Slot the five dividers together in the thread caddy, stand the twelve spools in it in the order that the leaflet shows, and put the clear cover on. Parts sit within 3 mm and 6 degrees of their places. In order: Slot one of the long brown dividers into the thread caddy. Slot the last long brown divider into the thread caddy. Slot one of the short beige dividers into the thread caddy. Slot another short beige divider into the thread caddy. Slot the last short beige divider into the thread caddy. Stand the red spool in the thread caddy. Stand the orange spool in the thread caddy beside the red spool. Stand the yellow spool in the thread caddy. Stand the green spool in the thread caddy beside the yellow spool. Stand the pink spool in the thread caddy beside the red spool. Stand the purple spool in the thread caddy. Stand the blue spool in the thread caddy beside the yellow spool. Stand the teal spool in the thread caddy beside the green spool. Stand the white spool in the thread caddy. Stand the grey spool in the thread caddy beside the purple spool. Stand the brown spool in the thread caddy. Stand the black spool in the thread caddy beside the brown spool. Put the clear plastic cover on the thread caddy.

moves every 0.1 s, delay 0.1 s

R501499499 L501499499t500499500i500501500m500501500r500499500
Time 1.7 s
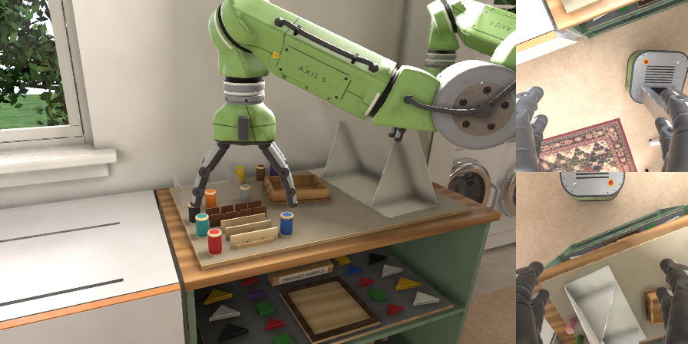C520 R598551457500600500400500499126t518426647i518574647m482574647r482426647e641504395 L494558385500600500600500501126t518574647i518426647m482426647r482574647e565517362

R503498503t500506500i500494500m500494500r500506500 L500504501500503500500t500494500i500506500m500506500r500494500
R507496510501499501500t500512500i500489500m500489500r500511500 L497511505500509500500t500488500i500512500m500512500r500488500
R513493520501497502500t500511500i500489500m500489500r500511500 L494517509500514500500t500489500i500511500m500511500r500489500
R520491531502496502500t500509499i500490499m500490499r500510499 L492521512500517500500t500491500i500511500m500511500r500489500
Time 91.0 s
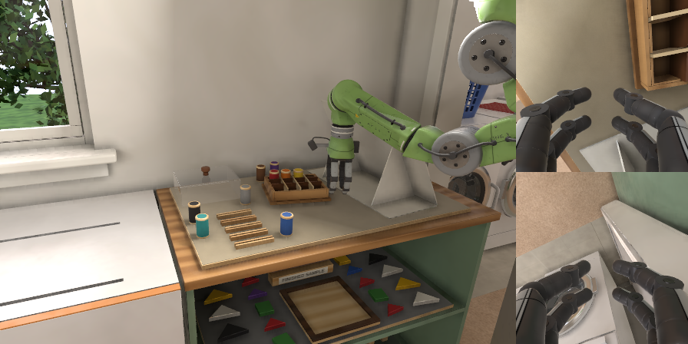C520 R718602567487596526401486501023t518480647i518520647m482520647r482480647e717544474 L557599492500600500505500600024t519520647i518480647m482480647r482520646e609555438

L499494506501502500500
Re500498501 L498488515502504501500e491502511
Re500497501 L496480527503506502500e485504519
L494474537504509502500
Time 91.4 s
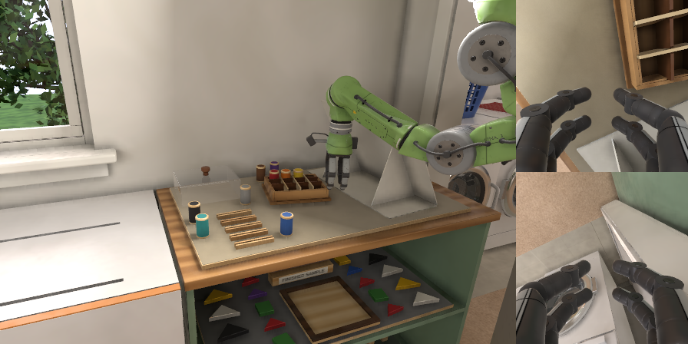C520 R718601567487596526401486501023t518480647i518520647m482520647r482480647e717544473 L556596497499600502508498600024t519520647i518480647m482480647r482520646e607555440

L492469542505510502500
L492467544506511502500
L492467544506511503500
L493466545506511504500
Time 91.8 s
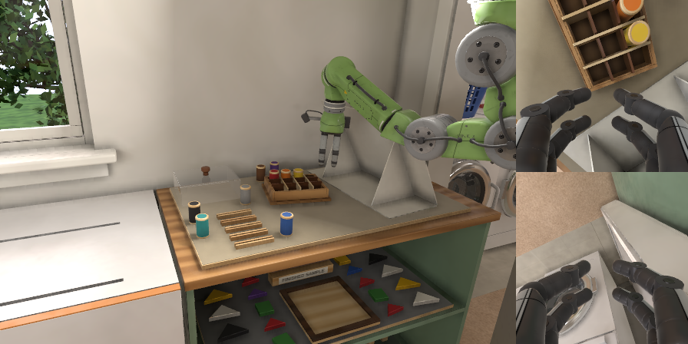C520 R717601567487596526401486501023t518480647i518520647m482520647r482480647e717544473 L552584515497600509523492597024t519520647i518480647m482480647r482520646e599551452

L495465544505511503500
L497462543505511503500
L500459540504511503500e487477531
Re500499501 L505458537503511503500e491473530
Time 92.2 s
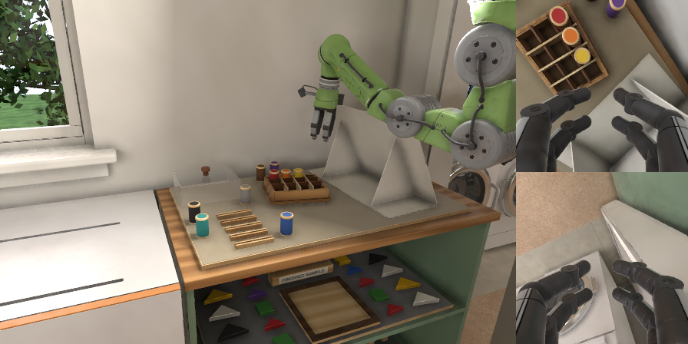C520 R718601567487596526401486501023t518480647i518520647m482520647r482480647e717544473 L550569534495599515539488591024t519520647i518480647m482480647r482520646e592542465

L510455533502511502500
L515455531501511501500
L524459529500511501500
L533466528499512501500
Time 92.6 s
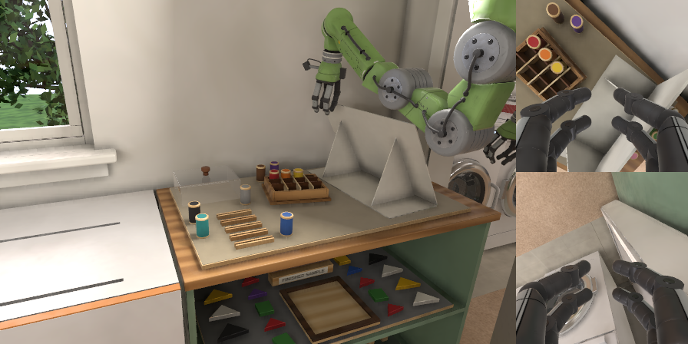C520 R718601567487596526401486501023t518480647i518520647m482520647r482480647e717544473 L555551549496599516553488584024t519520647i518480647m482480647r482520646e590528477

L542481525497513501500
L549497522496512500500
L551511517495511499500
L551519514495511499500
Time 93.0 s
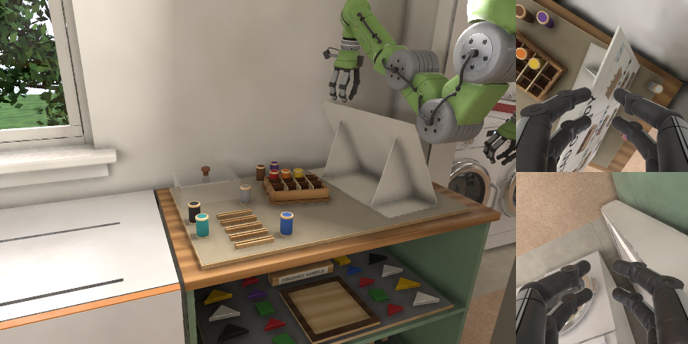C520 R718602567487596526401486501023t518480647i518520647m482520647r482480647e717544473 L574546560498599511567493574024t519520647i518480647m482480647r482520646e595517486

L549524511495510499500
L548527510495510498500
L547531508494510498500
L545533507494510498500
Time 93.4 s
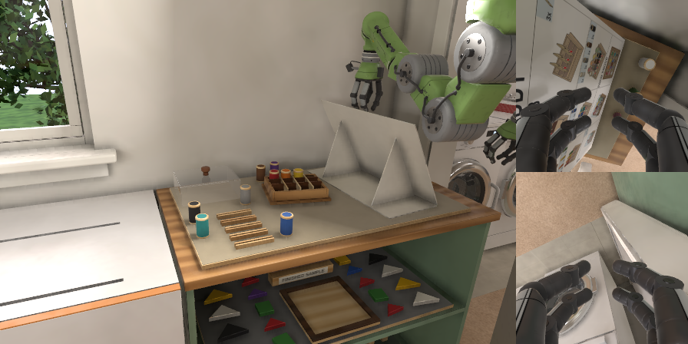C520 R718601567487596526401486501023t518480647i518520647m482520647r482480647e717544473 L594557565500600503578498563024t519520647i518480647m482480647r482520646e604520490

L543535506494510497500
L542537506493510496500
L539540504493510496500
L536541504494509496500
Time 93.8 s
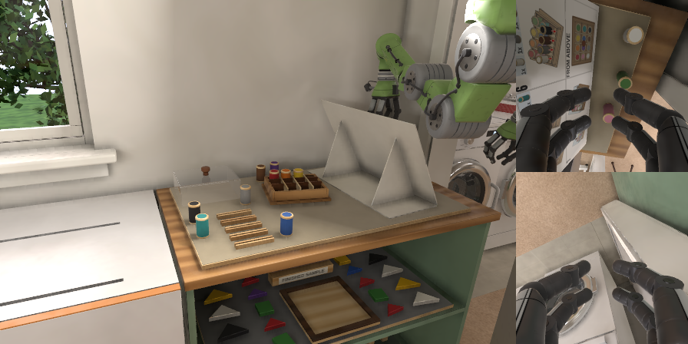C520 R718601567487596526401486501023t518480647i518520647m482520647r482480647e717544473 L612572568504600491586501551024t519520647i518480647m482480647r482520646e611526496

L530544503496507496500
L523543502497505497500
L513535500499503498500
L505523499
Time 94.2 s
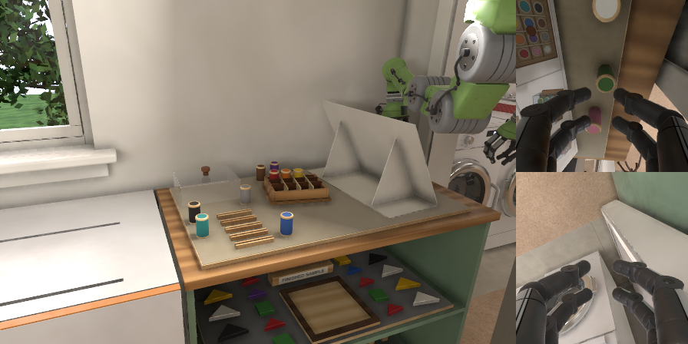C520 R718602567487596526401486501023t518480647i518520647m482520647r482480647e717544473 L624591569507598483591501542024t519520647i518480647m482480647r482520646e616534502

L501512498
L500503498501500500500
hold
hold
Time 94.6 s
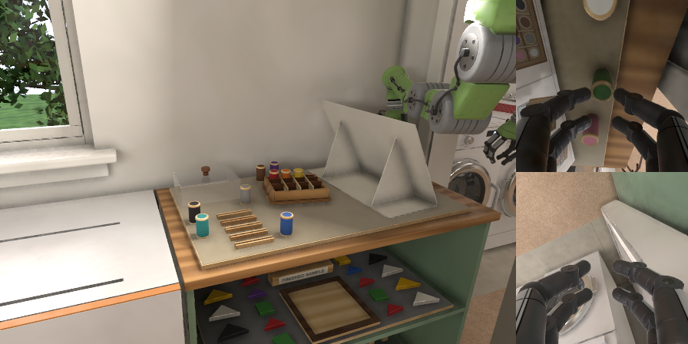C520 R718601567487596526401486501023t518480647i518520647m482520647r482480647e717544473 L625596569507598484591500541024t519520647i518480647m482480647r482520646e617539502

L499504501t500502500i500498500m500498500r500502500
L498509502
L498513501
L499514499500500500500
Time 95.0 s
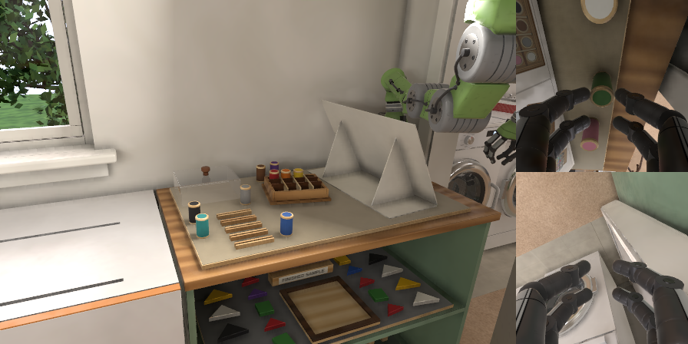C520 R718601567487596526401486501023t518480647i518520647m482520647r482480647e717544473 L624598570507598484591500541027t519522647i518479647m482478647r482521647e617539502

L500513499
L500510499
L501506498
hold
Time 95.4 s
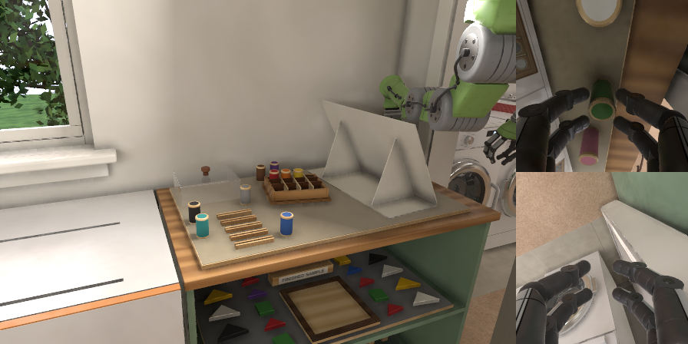C520 R718601567487596526401486501023t518480647i518520647m482520647r482480647e717544473 L624604570507598483591500541028t519522647i518478647m482478647r482522647e617542503

hold
hold
L500499498t500496500i500503500m500503500r500497500
L500500498t500494500i500506500m500505500r500495500
Lt500494500m500505500
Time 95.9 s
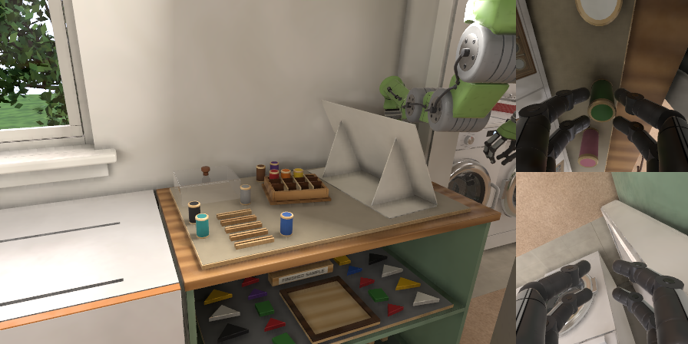C520 R718601567487596526401486501023t518480647i518520647m482520647r482480647e717544473 L624604570507598484591500541024t519520647i518479647m482479647r482521647e617542503

Lt500494500i500506500m500505500r500495500
Lt500494500i500506500m500505500r500495500
Lt500494500i500506500m500505500r500495500
Lt500499499i500501499m500501500r500495500
